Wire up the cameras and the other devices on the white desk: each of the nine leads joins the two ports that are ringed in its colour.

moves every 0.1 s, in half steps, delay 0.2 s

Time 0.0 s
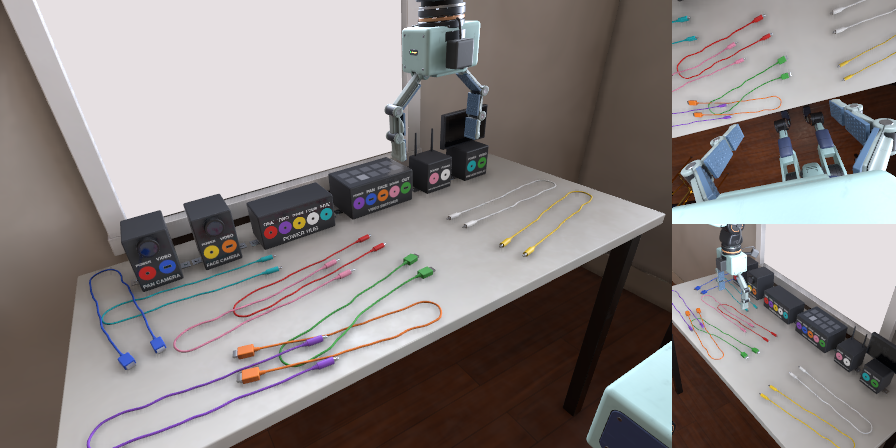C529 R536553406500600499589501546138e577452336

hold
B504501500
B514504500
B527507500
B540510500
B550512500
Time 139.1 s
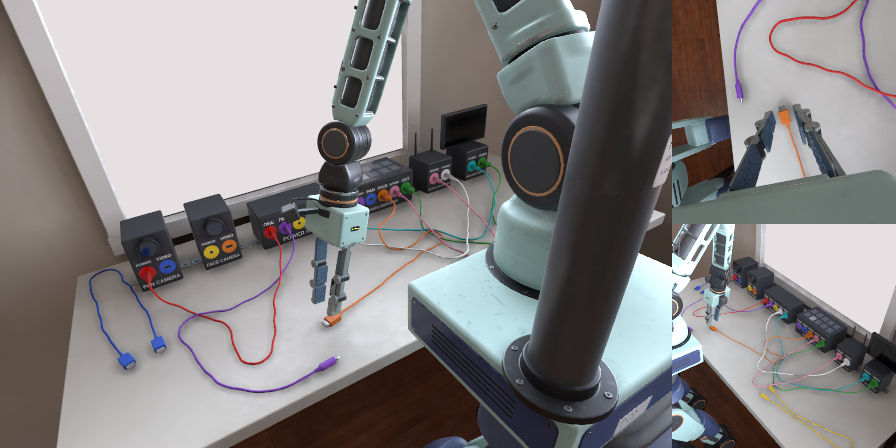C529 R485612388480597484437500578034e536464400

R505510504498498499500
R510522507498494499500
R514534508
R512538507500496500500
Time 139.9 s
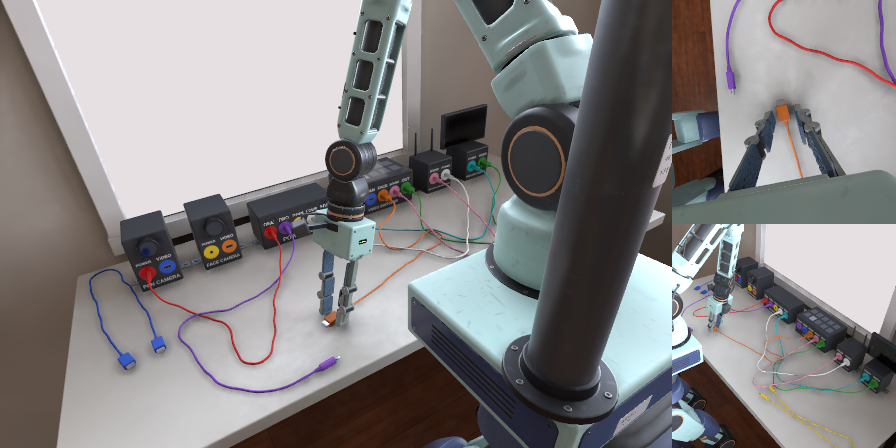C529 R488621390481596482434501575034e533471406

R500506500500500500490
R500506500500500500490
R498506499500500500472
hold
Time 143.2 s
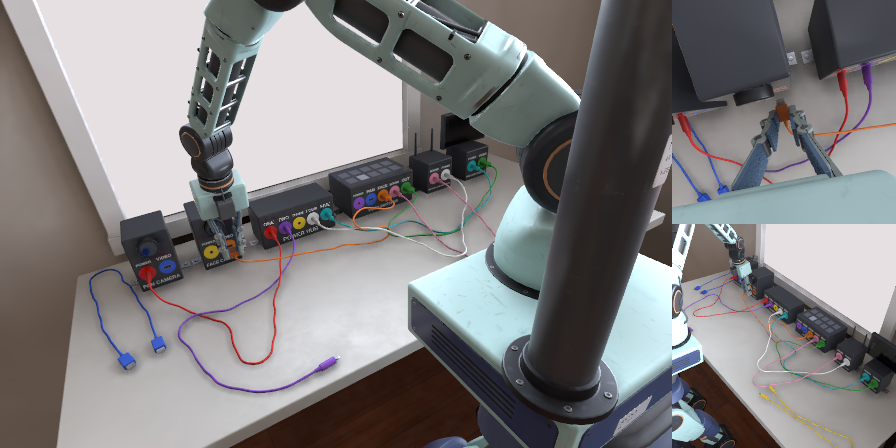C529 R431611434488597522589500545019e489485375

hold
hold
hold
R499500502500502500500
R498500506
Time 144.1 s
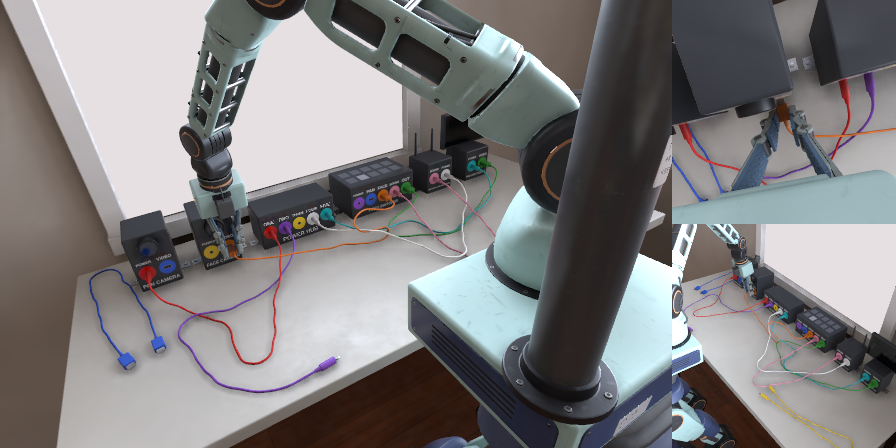C529 R430611437488597522590501544019e488487376

R492496514502500501500
R490496518504500502500
R488496523
R486496527505500504500
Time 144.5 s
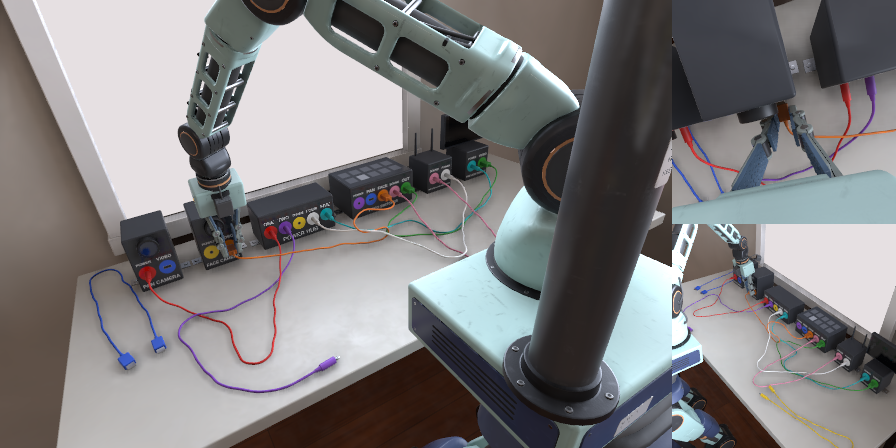C529 R430611438489597522590500545019e488488377

R487494525
R490494519
R493496512504500502500
R496498505502500501500
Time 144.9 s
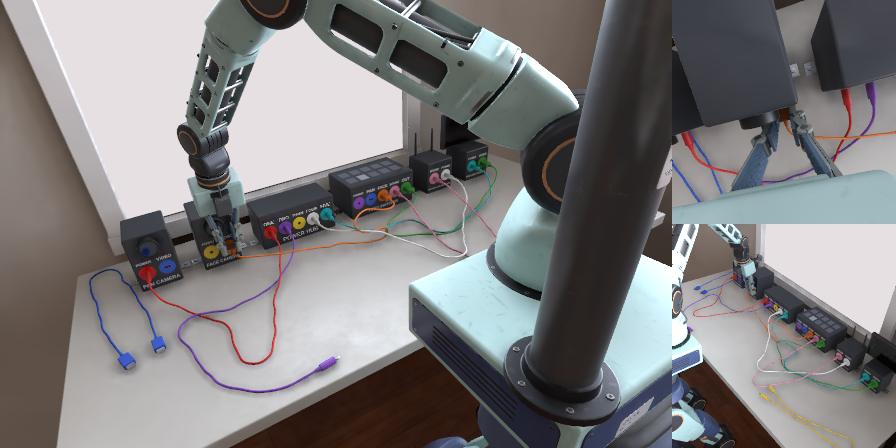C529 R429611439489597522589500545019e487489378

R500498500
R501500498
hold
R501498498
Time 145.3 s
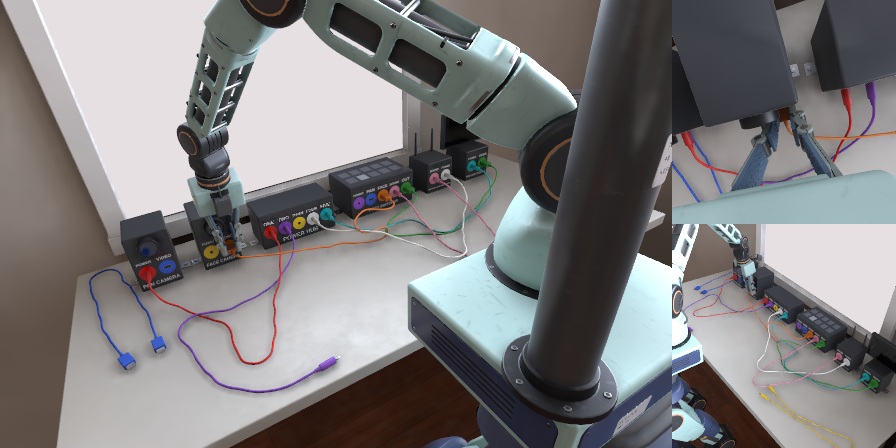C529 R429611439489597522589500545019e488489378

hold
hold
R501498498500500500510
R501498498500500500508
hold
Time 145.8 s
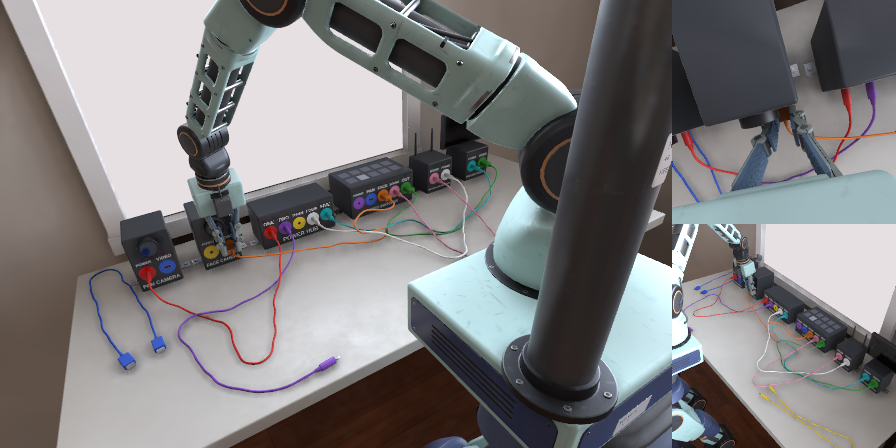C529 R429612439489597523589500545019e488488378

hold
R503494497
R507484488
R516468472500504500500
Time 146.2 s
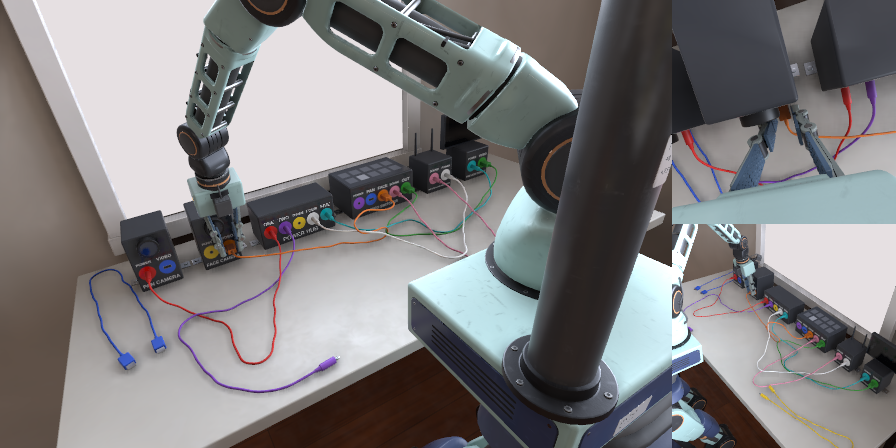C529 R429611439489597523589500545027e488488377

R529456452500512500500
R545462430500526500500
R561482413500544500500
R570498402500556500500
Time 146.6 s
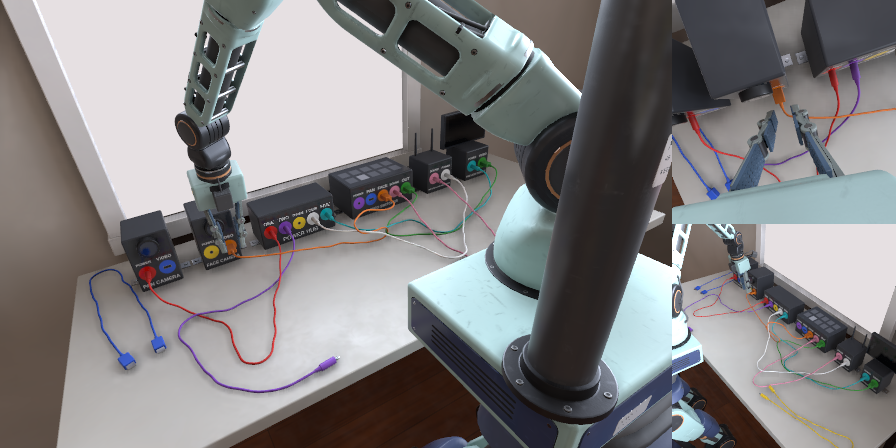C529 R434604431490597524592500539027e491481372

R573502401499560497500
R575502401499560497500
R574502403501560498500
R575502401501560498500
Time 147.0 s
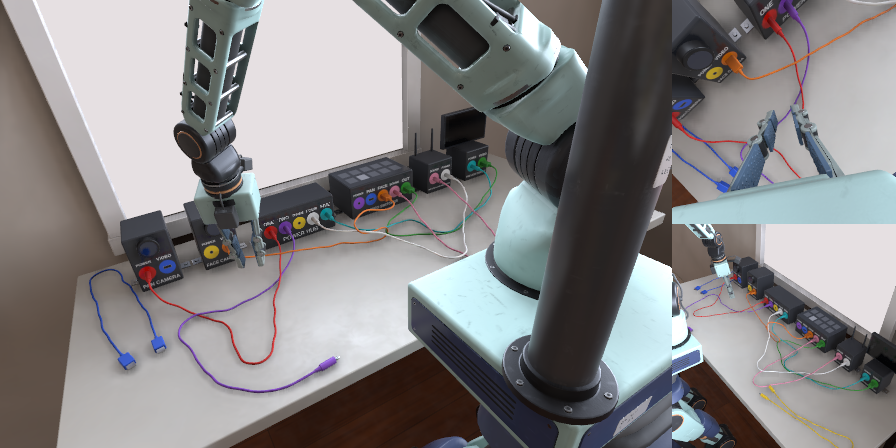C529 R449603410500597525600500498027e494473352

R573500401498560499500
R576504400498560499500e529496421
R574510403499558497500e527502427
R568516407501556498500e524502439
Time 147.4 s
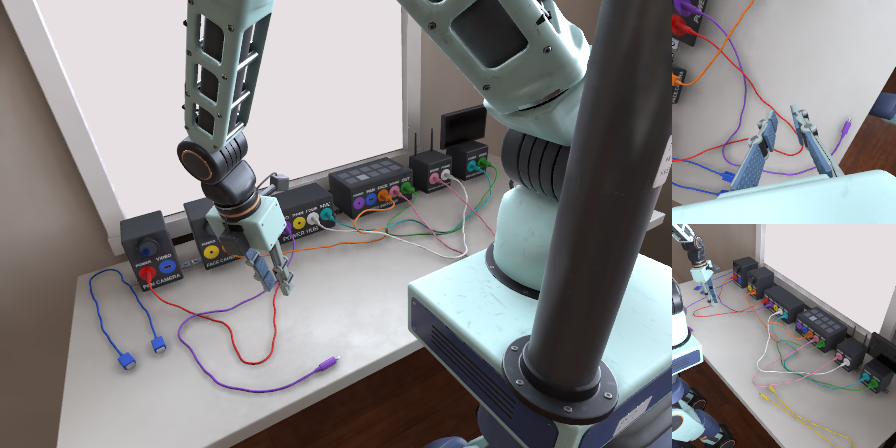C529 R466603388511597523589501454027e500470333

R561520417501550498500
R551524432499540497500
R537526448498530499500
R523526466498520499500
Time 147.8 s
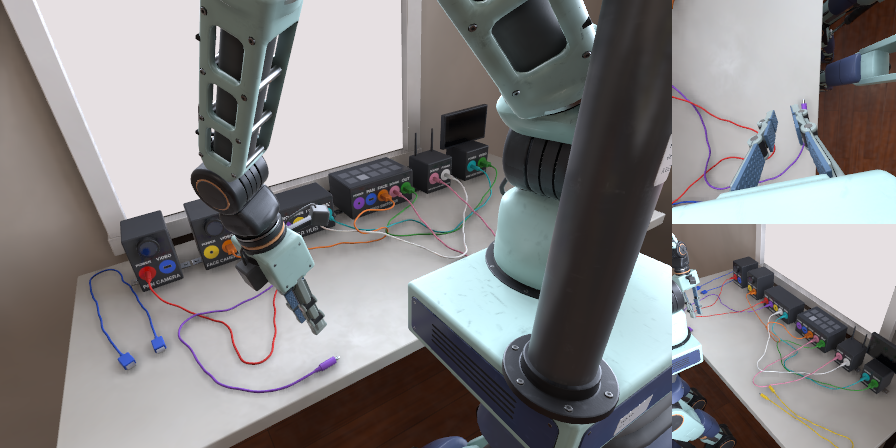C529 R480606368519597517564501423027e506470319

R510520487
R501514498
R500508500
hold
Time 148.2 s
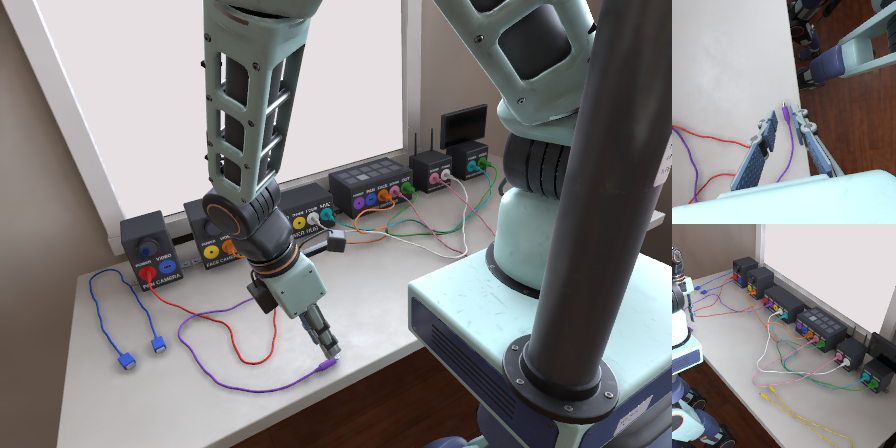C529 R485611362522597514554500416027e505472315

hold
R496512498498502499500
R493524495
R492534494
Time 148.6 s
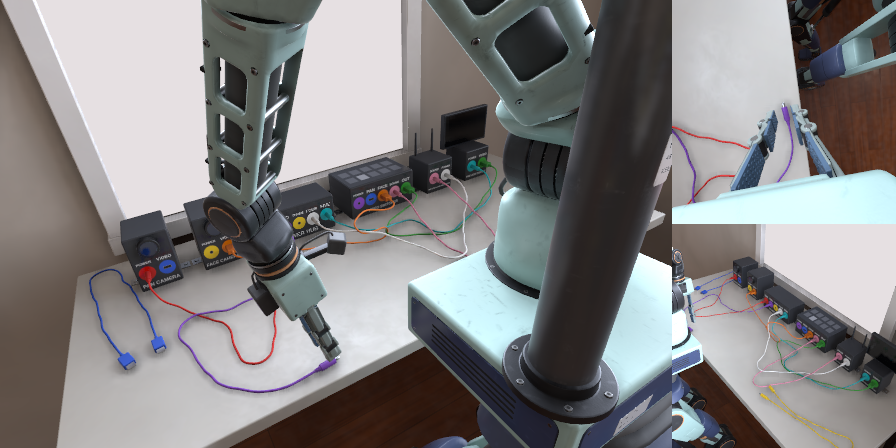C529 R484612362522597514554500416027e505473316

R491538496498500499500
R494534498
R498520499
R500510500
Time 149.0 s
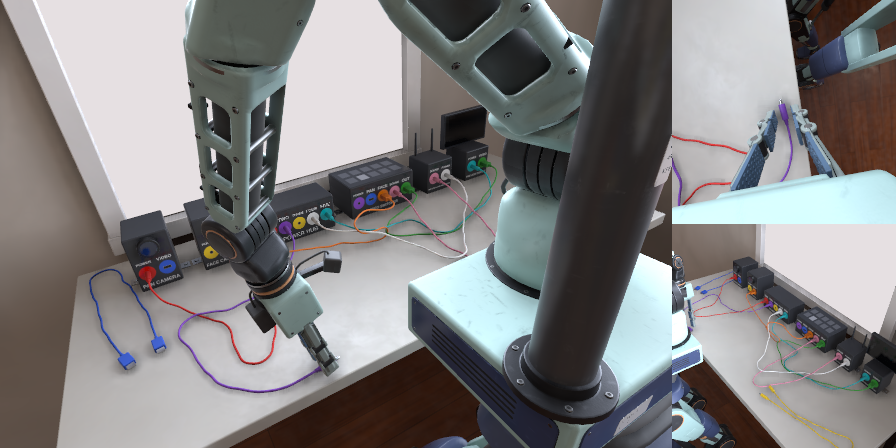C529 R483620361523596513553498415027e499478316

hold
R501508498500500500473
hold
hold
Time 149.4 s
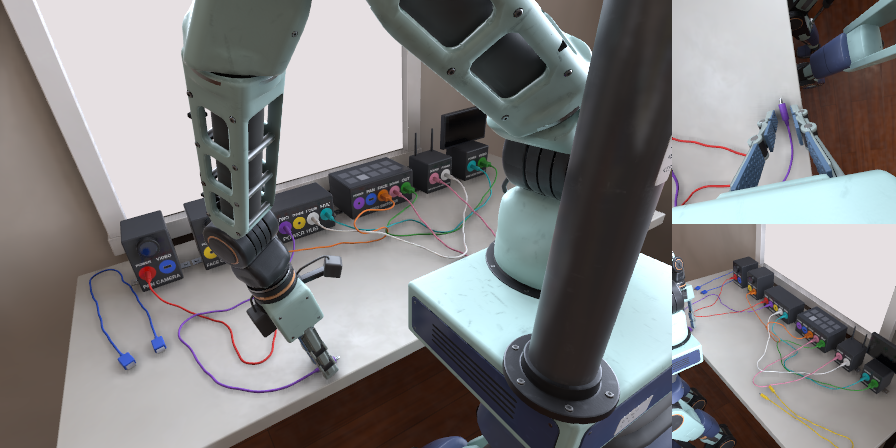C529 R483621362522597513553499415027e497480316

hold
hold
hold
hold
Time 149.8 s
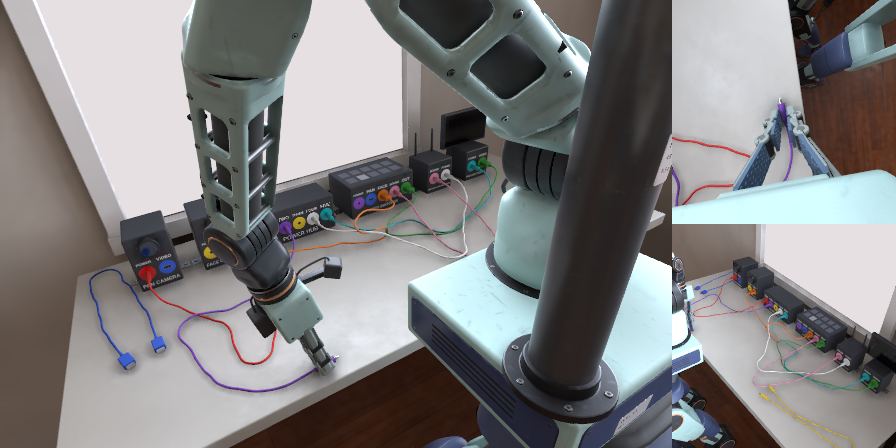C529 R482621362522597514553500415011e497480316

hold
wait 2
R503490497
R503470499
R504440515500496500500
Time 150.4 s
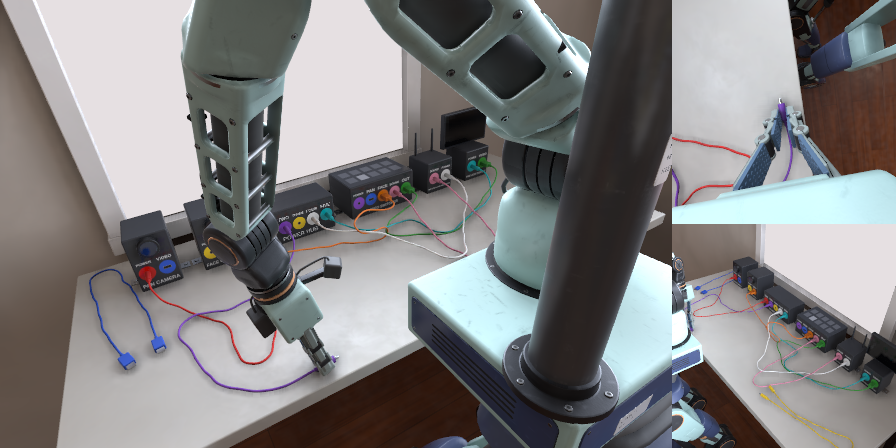C529 R482621362522597513553499415010e497480316

R512420533500488500500
R519420562500476500500
R523430593501466498500
R522456612501462498500
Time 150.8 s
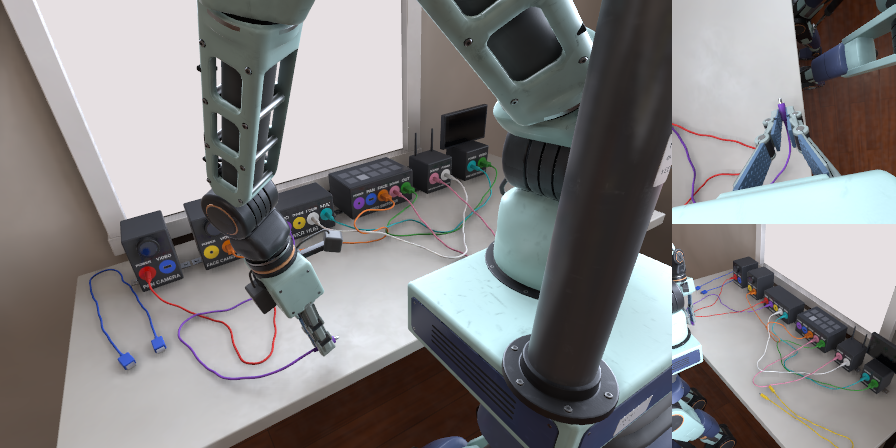C529 R484610365521597514557499418010e505471318

R518478621501460498500
R516492624503458499500
R523500625502458501500
R534502619502460501500
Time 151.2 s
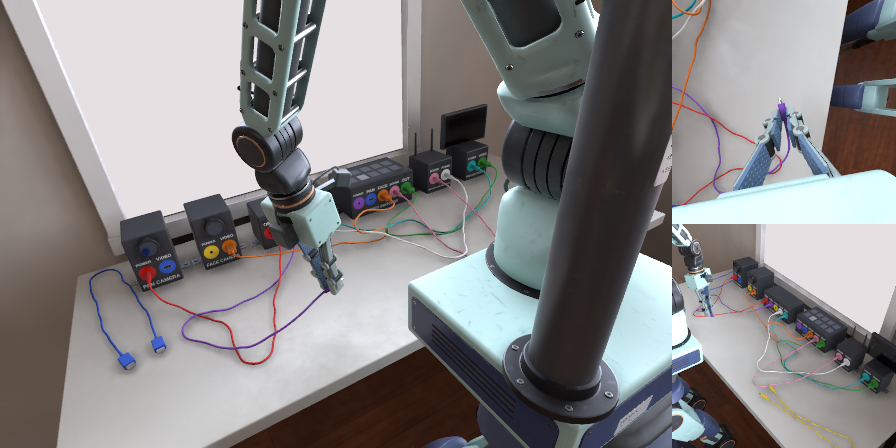C529 R489599388517597518577498437010e510462332

R550500613502460501500
R570500591502462501500
R580500571502462501500
R567500577502458501500e545488573
